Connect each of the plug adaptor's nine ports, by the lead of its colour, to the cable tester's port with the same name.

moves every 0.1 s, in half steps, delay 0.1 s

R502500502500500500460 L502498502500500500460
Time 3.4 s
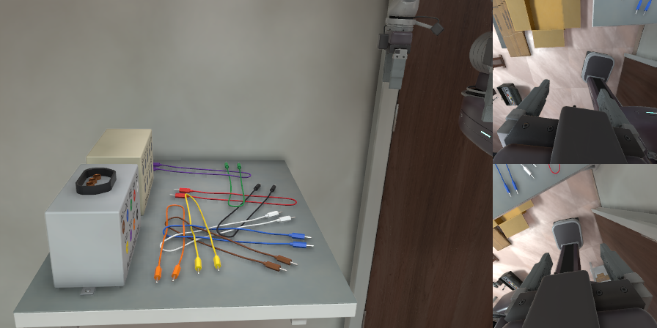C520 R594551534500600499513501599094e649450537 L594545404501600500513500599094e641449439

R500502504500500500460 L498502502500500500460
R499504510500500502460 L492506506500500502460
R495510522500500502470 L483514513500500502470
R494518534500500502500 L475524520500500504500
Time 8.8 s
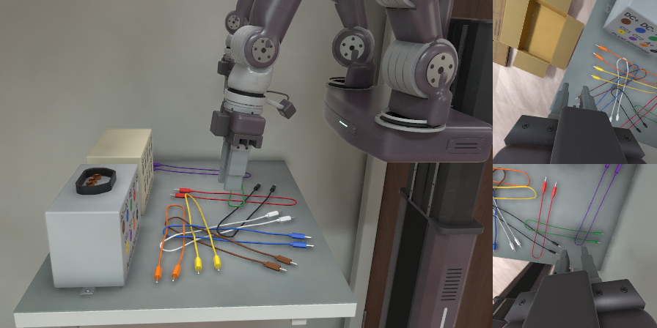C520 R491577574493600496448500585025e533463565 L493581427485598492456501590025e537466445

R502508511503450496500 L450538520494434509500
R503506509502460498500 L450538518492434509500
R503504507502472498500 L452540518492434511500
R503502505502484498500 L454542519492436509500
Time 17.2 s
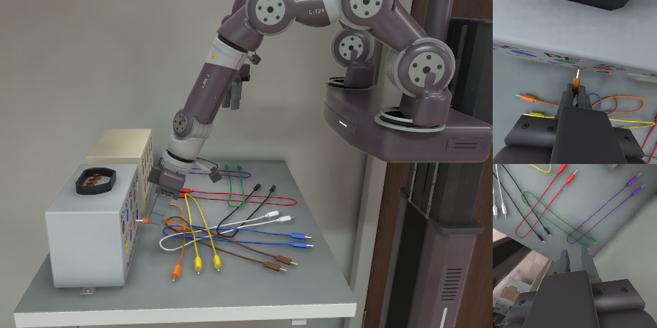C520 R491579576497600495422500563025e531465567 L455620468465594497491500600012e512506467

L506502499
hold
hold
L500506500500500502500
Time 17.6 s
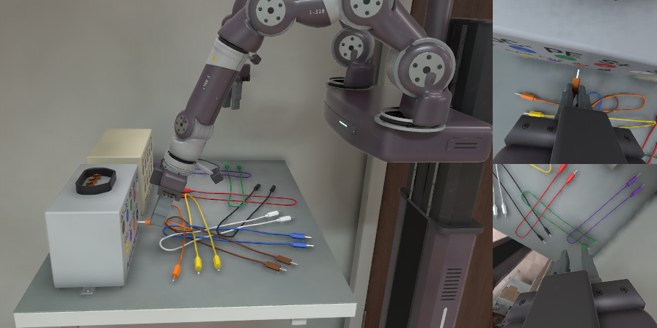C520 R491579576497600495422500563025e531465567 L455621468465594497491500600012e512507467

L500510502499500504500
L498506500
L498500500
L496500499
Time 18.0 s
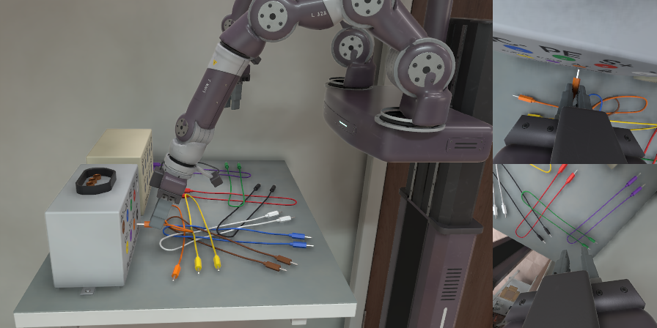C520 R491579576497600495422500563025e531465567 L455622468464593497491500600012e513509467

L494500499
L494498497
L494498497
L494498499
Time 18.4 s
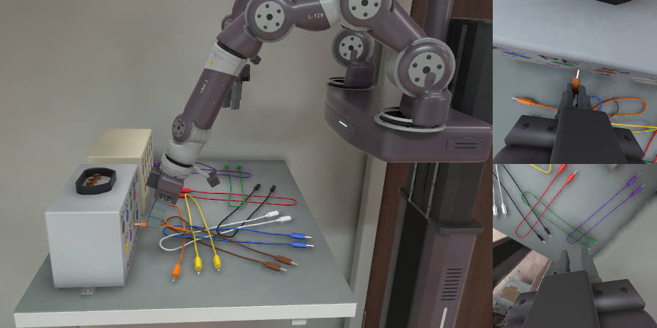C520 R491579576497600495422500563025e531465567 L453622468464593497491500600012e512510467

L492498499
hold
hold
hold
L492498499
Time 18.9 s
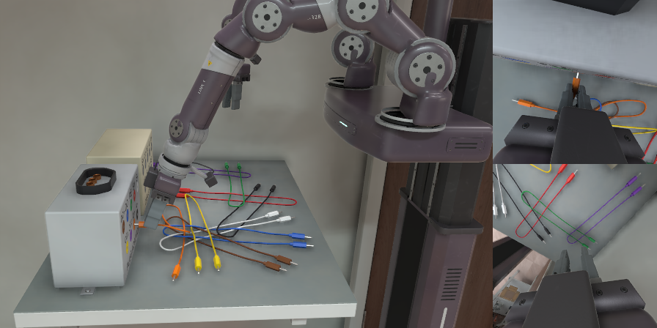C520 R491579576497600495422500563025e531465567 L452622468464593496491500600012e511510467

L486496498500500502500
L486496498
L484494497501500504500
L480494497
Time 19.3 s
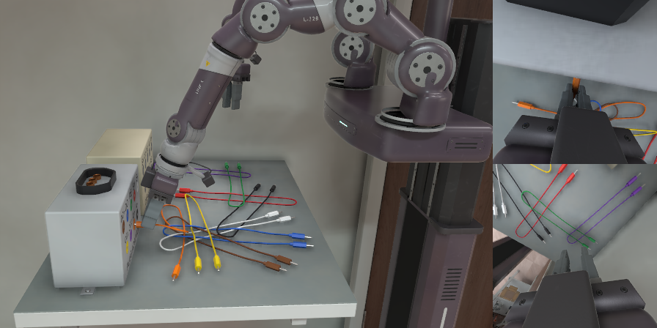C520 R491579576497600495422500563025e531465567 L450622468464593496491500600012e509510467

L476492496
L478492496
L480492497499500506500
hold
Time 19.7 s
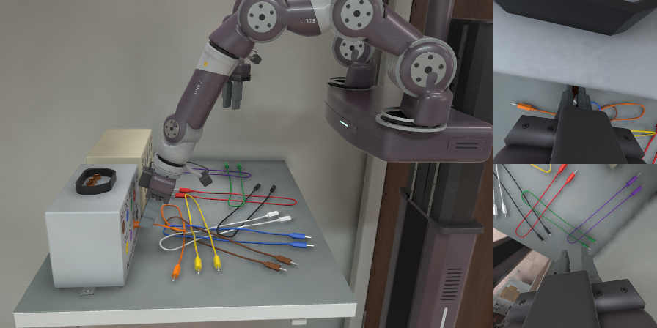C520 R491579576497600495422500563025e531465567 L449622468465594497490500600012e508510466

hold
hold
L478492498
L474492498
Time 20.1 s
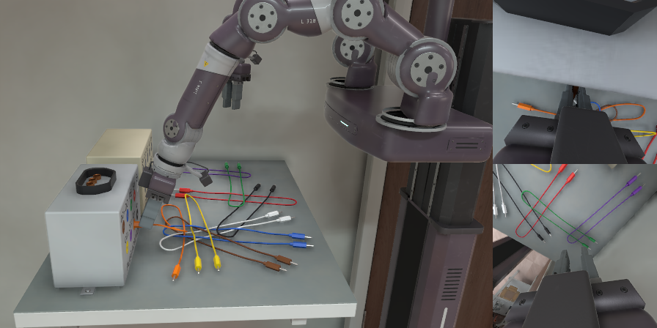C520 R491579576497600495422500563025e531465567 L449622468465593496490500600012e508510467

hold
hold
hold
R501504492 L486496498501500504500
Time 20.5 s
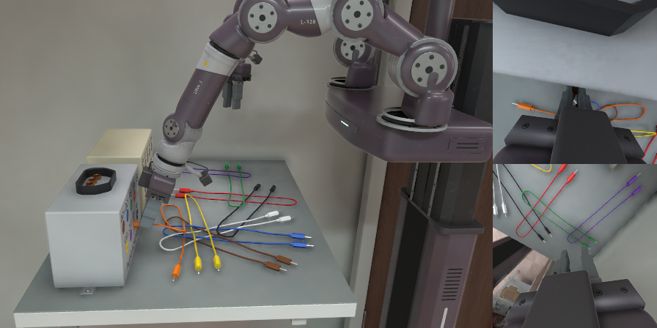C520 R492579576497600495422500563025e531465567 L449622468465594496490501600012e508510467

R506510487500504500500 L496498497500500502510
R505514485500516502500 L498500498500500502508
R502514486497530504500
R498512488495544503500
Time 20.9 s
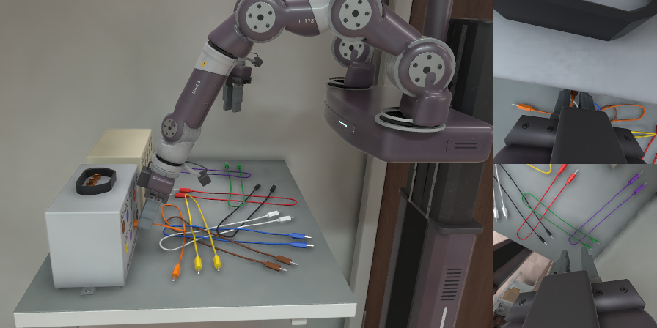C520 R492582574496600496428500569025e530465566 L448623468465594496490500600020e508510467

R492512488497554506500 L506492499
R482516489497560508500 L510488500500500500500
R477518490497566508500 L515482496
R475516492497568508500 L524468492501500496500
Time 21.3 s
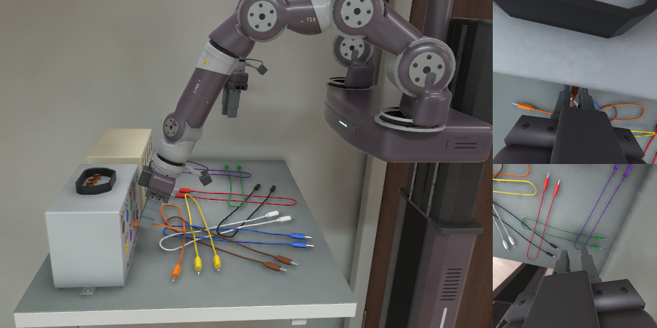C520 R489585572490599496462500592025e527468565 L450621468465594496490500600020e509508466

R475516490499568508500 L537458484501500494500
R478516488501568508500 L553448473501500492500
R480516484501568508500 L565442462500502488500
R485514481503566509500 L573442453501508484500
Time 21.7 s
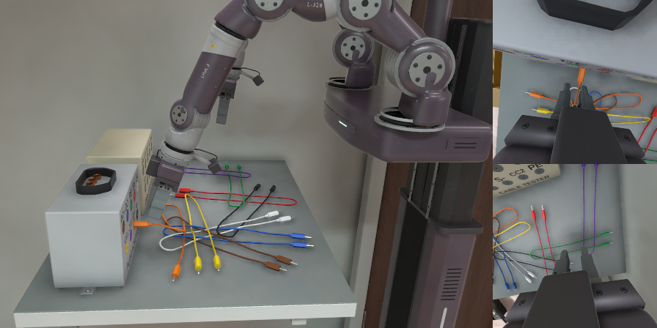C520 R483589570484599502511500599025e522470562 L458611463469595497490500600020e513494463

R491514480503564509500 L576446448501514480505
R497514479503564509500 L576448444501522480500
R504518478505568509500 L579448440499528480500
R512518478505570507500 L582448435497534479500
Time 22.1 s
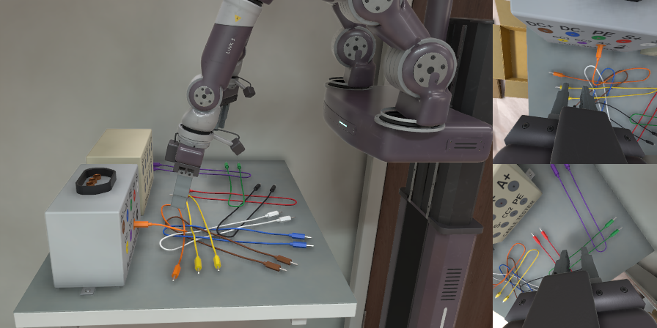C520 R481593565482598512556500583025e525476555 L473600452481598500503500600025e520480454

R520520475505570507500 L582450433497538481500
R528522476507570505500 L578450432498542486500
R538524478507568505500 L578452432498544489500
R546526481506568503500 L574456433497544493500
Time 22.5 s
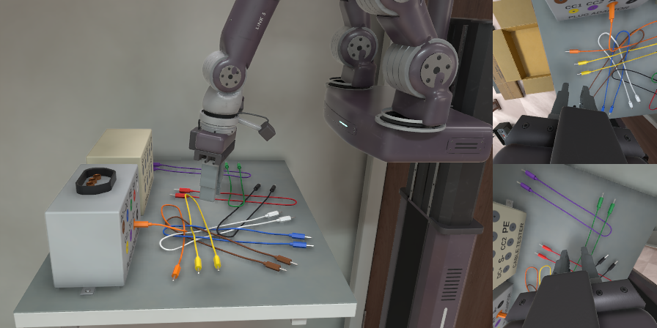C520 R486598560488596525590500544025e528483548 L490589438492600503531500595025e531470445

R554528483506568503516 L569460439497542495500
R561534486508568501500 L557468449497538495500
R565538487508568501500 L545476459498530498500
R567552485506560501500 L531482471500522500500
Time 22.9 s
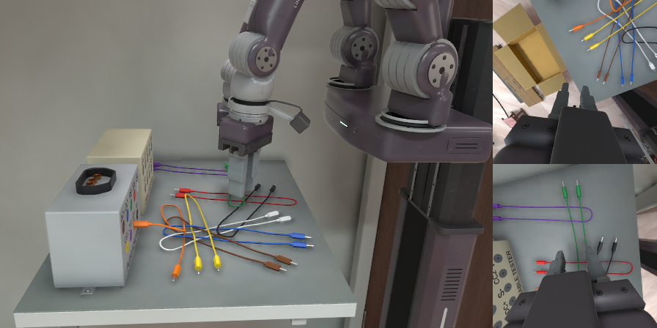C520 R498605556502594533600500495041e528490543 L503581426495600503557500582025e541465440

R565568485504550499500 L521488481500514500500
R553572487500530498500 L512492492498508498500
R538566492500512500500
R523550498 L502498500
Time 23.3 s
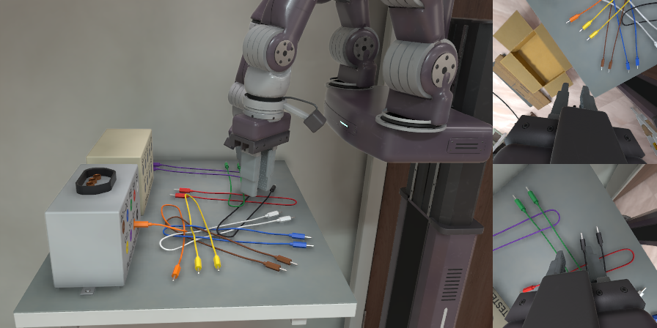C520 R510619553513593534594500465041e525502540 L507579422496600504565500576025e543464439

R514534500
R506516499
hold
hold
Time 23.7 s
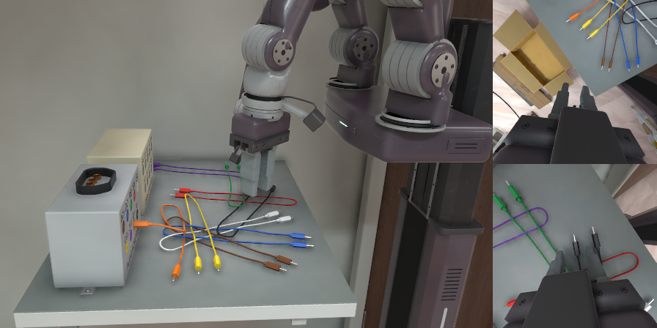C520 R512626553513593534594500465041e524506539 L507579422496600503565500576025e543464439

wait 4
R502500502
R500500502
hold
R502498502
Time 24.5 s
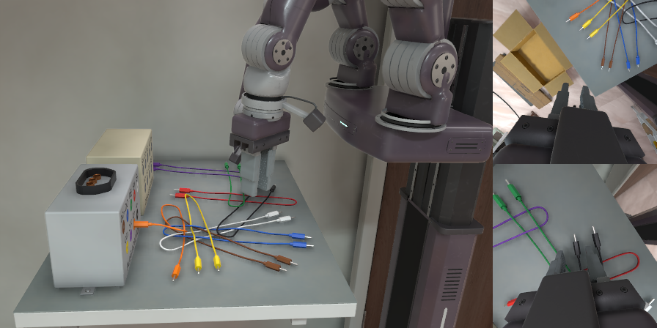C520 R512626553513593534594500465041e524506539 L507579422496600503565500576025e543464439

hold
R502500500498500500484
R502502500
R504506503
R504510503
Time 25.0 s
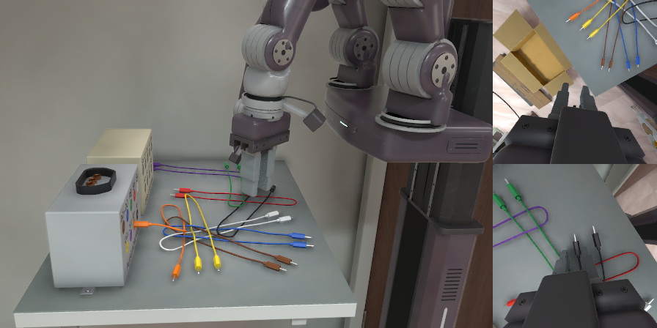C520 R512626553513593533594500465025e524506539 L507579422496600503565500576025e543464439

R504512501500498502500
R504510501
R504510501
R506510501
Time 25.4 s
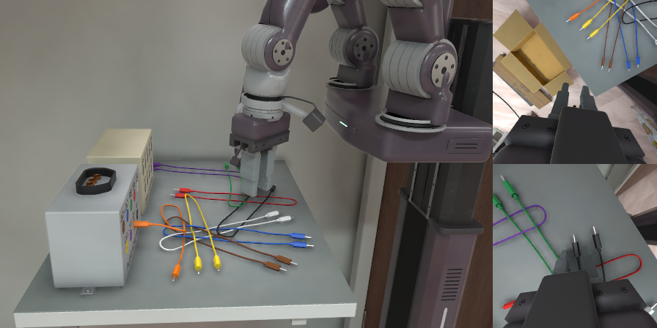C520 R512629553512594533594500466025e524509539 L507579422496600503565500576025e543464439

R506510501
R502510502
R500510502500498500500
R502510500
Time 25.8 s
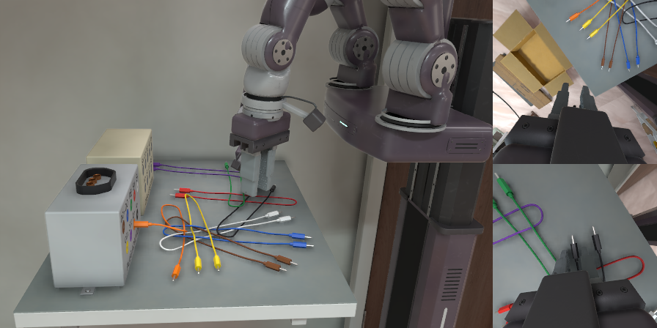C520 R513632553512594533594500466025e523511539 L507579422496600503565500576025e543464439

R504510501
R503510505
R503508507
R505508507
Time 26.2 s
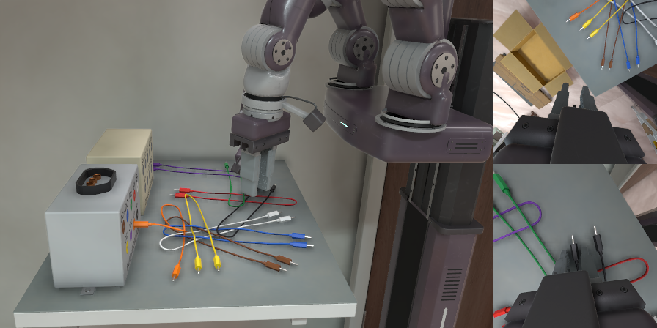C520 R513634554512593533594500467025e523513539 L507579422496600503565500576025e543464439

R502498502
hold
hold
hold
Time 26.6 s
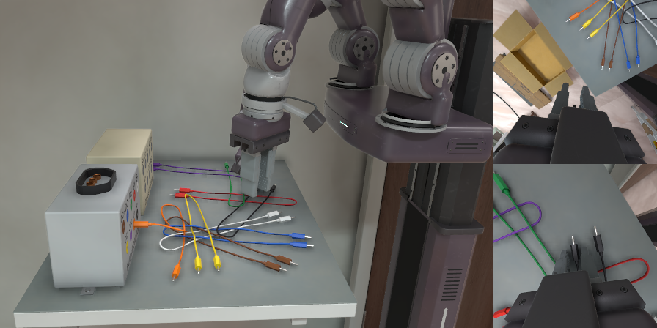C520 R513634554512594533594500467025e523513539 L507579422496600503565500576025e543464439

hold
hold
R502500500500500500475
R502502500
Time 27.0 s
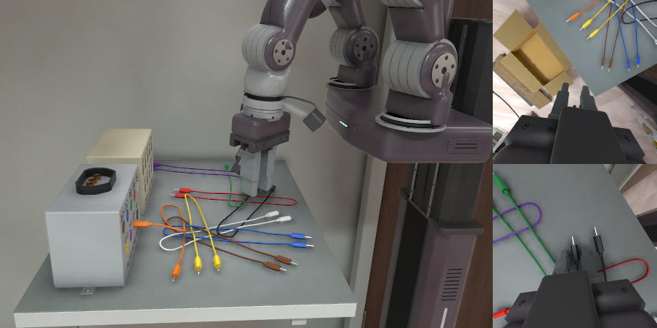C520 R513634554512593533594500467022e523513539 L507579422496600503565500576025e543464439

hold
hold
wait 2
R502490500
R502476498
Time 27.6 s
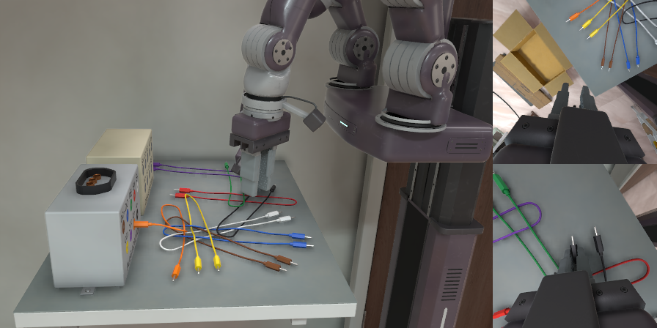C520 R513634554512593534594500467012e523513539 L507579422496600503565500576025e543464439

R499460496
R493446491
R484434477500492500500
R476430463500482500500
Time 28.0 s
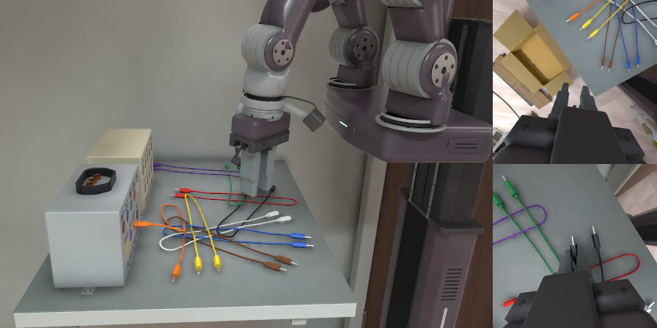C520 R512624552511594533595500468012e526502538 L507579422496600503565500576025e543464439

R464436451500462498500
R455444442500444498500
R453458439500436500500
R455468440500434500500
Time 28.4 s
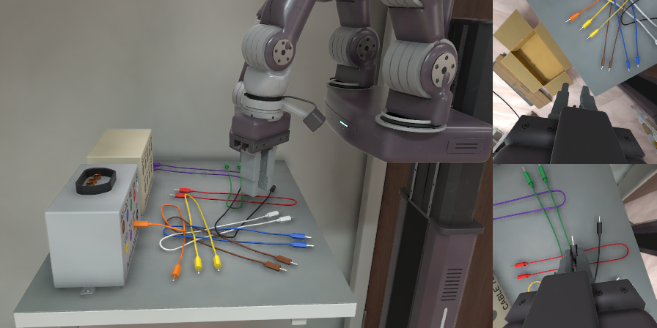C520 R505612542502594535600500493012e529495534 L507579422496600503565500576025e543464439

R455478442500432500500
R457482442500432500500
R457486442498434500500
R455490442498432500500
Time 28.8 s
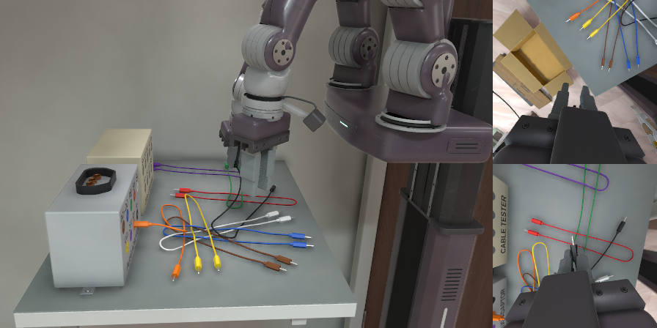C520 R494607528483593532588500548012e532492527 L507579422496600503565500576025e543464439

R453494439500432500500
R456496438500432500500
R454498435498432500500
R452500433498434502500
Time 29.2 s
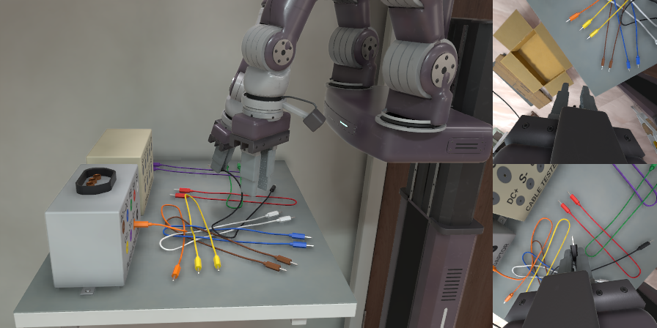C520 R483606514470594519553499585012e530493523 L507579422496600503565500576025e543464439

R447504428498434502500
R444508426498434500500
R440514425498444500500
R440518425498458500500
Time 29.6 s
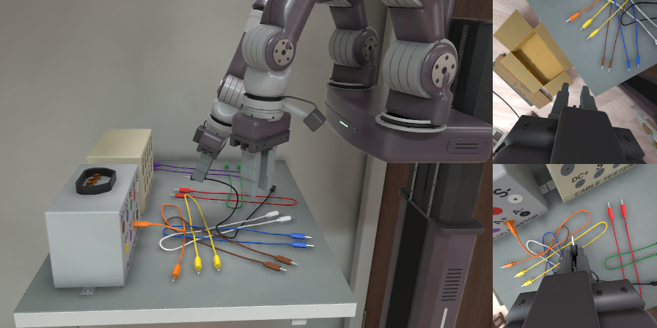C520 R472607498465594503507499600012e522497518 L507579422496600503565500576025e543464439

R441522431498476502500
R443526442500490502500
R448528457
R460526471
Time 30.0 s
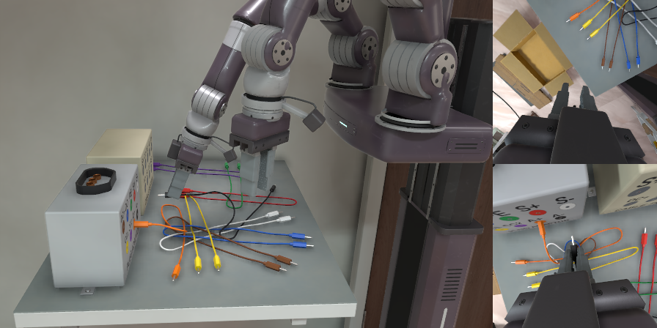C520 R459613484465594498490499600012e514507511 L507579422496600503565500576025e543463439

R472522485
R481516495
R491508503
hold
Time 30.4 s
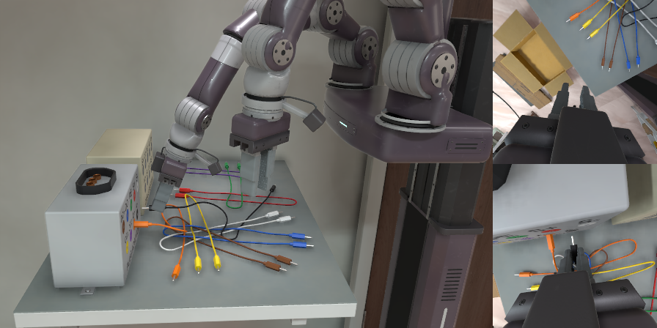C520 R453618480465594497490499600012e512513510 L507579422496600503565500576025e543463439

R502498502
hold
hold
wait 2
R502508502498500500500
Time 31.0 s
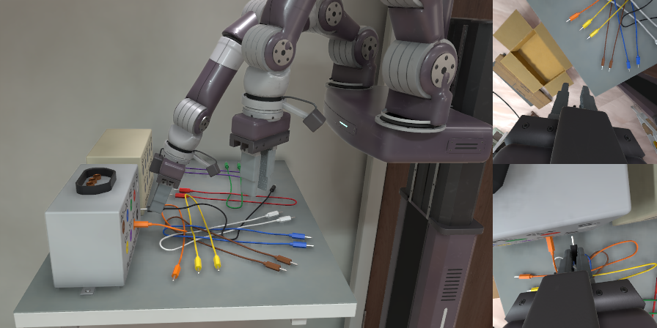C520 R453618480465594497491500600012e512513510 L507579422496600503565500576025e543463439

R500516502
R497516504
R495508503
R494500501
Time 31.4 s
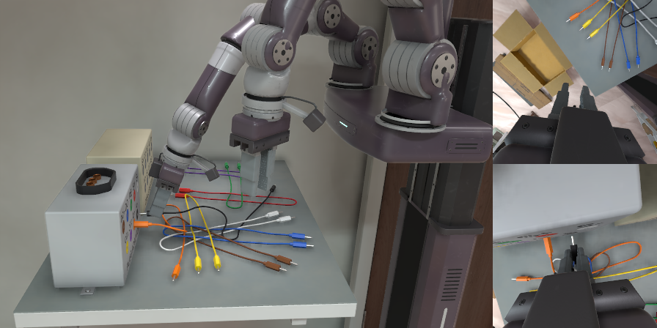C520 R452621480465594496491500600012e511516510 L507579422496600503565500576025e543463439

R496498501
R496498501
R494498501
R494498501
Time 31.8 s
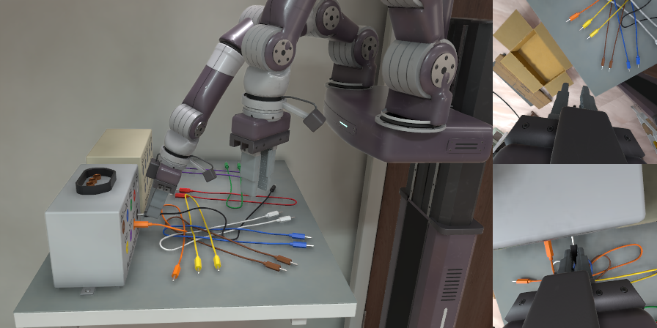C520 R450621480465594496491500600012e510517510 L507579422496600503565500576025e543463439

R493498503500500502500
R491498503
R490498500
hold
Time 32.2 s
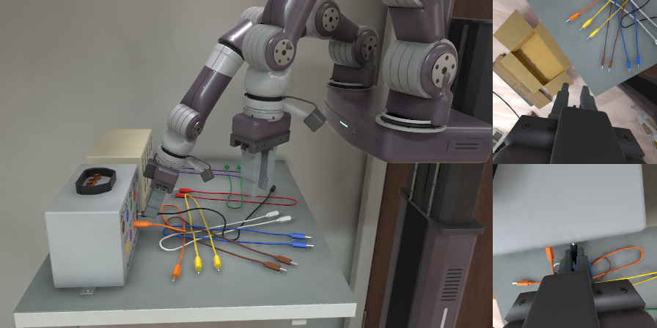C520 R449621480465593496491500600012e510518510 L507579422496600503565500576025e543464439

R496498501
hold
hold
R494498501
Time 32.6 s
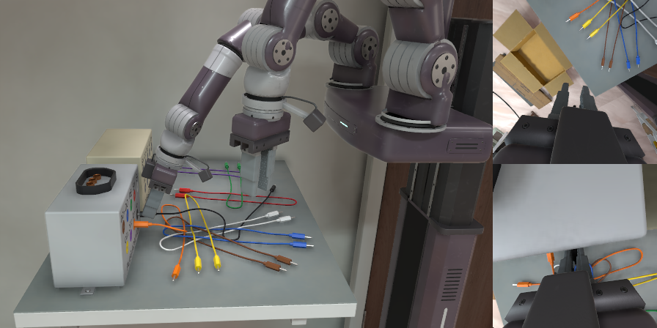C520 R448621480465593496491500600012e509518510 L507579422496600503565500576025e543464439

R488496500
R484496499
R480496501499500504500
R474494500
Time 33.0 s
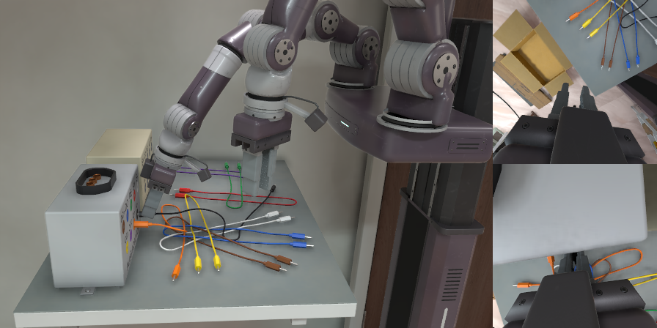C520 R448621480465594497491500600012e509520510 L508579422496600503565500576025e543464439

R468494499497500506500
hold
hold
hold
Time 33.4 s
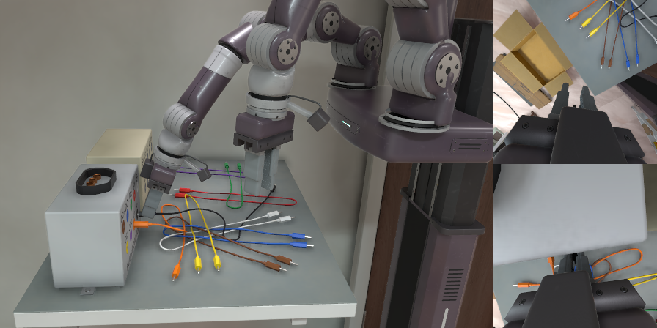C520 R448621480466594497491500600012e509520511 L508579422496600503565500576025e543464439

R466494496498500510500
R465494494498500514500
hold
R473492493
